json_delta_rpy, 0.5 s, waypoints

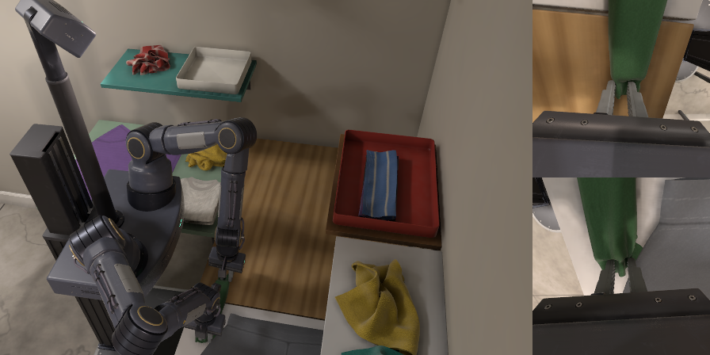R 318 -229 765, -9 1 -100, 99 -6 -9, 18. L 332 -6 764, -10 0 -100, -99 6 10, 17. Base. Camera 647 -918 2154, -13 70 -70, 99 16 -2

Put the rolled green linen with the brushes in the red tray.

{"right": {"position": {"x": -4.5, "y": -0.2, "z": -2.6}, "rotation": {"roll": -0.2, "pitch": -0.1, "yaw": 0.0}, "grip": 0.14}, "left": {"position": {"x": -3.1, "y": 0.6, "z": -1.4}, "grip": 0.12}, "base": {"forward": 0.2, "left": 0.0, "turn_left": 0.0}}
